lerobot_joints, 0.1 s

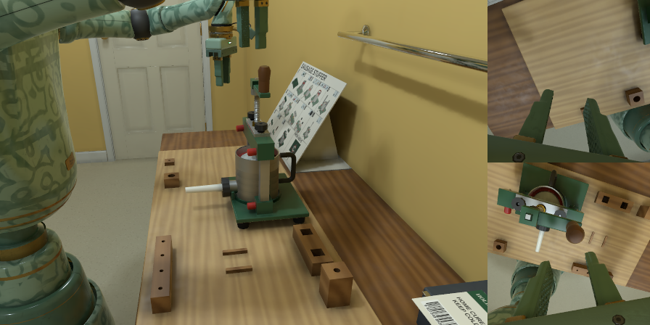R joints 111 11 -78 64 149 -140 -101, 546 -71 409, 2 -1 -100, 50 -87 2, 38. L joints 88 49 -71 90 130 -128 -126, 524 298 265, 0 0 -100, -52 -85 0, 36. Torso joints 341. Base. Camera 412 -822 485, 14 91 -39, 99 -15 -1
{"right_j1.pos": 110.5, "right_j2.pos": 11.4, "right_j3.pos": -77.9, "right_j4.pos": 64.4, "right_j5.pos": 148.9, "right_j6.pos": -140.2, "right_j7.pos": -100.7, "right_grip.pos": 35, "left_j1.pos": 87.8, "left_j2.pos": 48.5, "left_j3.pos": -70.9, "left_j4.pos": 90.1, "left_j5.pos": 129.8, "left_j6.pos": -128.0, "left_j7.pos": -125.6, "left_grip.pos": 33, "t1.pos": 341.2, "forward.pos": 0.0, "left.pos": 0.0, "turn_left.pos": 0.0}

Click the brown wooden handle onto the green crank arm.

{"right_j1.pos": 113.9, "right_j2.pos": 16.8, "right_j3.pos": -80.3, "right_j4.pos": 78.3, "right_j5.pos": 154.9, "right_j6.pos": -137.6, "right_j7.pos": -92.9, "right_grip.pos": 35, "left_j1.pos": 87.8, "left_j2.pos": 48.5, "left_j3.pos": -70.9, "left_j4.pos": 90.1, "left_j5.pos": 129.8, "left_j6.pos": -128.0, "left_j7.pos": -125.6, "left_grip.pos": 33, "t1.pos": 341.2, "forward.pos": -0.1, "left.pos": 0.0, "turn_left.pos": 0.0}
